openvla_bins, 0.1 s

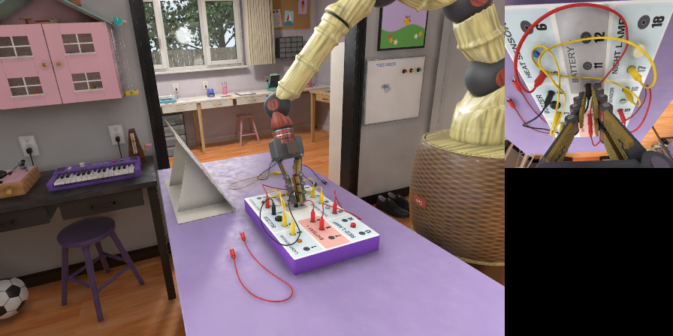R 131 86 934, 20 98 -1, 94 -19 30, 10. Base. Camera 490, -6 -94 -34

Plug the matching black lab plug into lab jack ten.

128 128 128 128 128 128 11 128 128 128
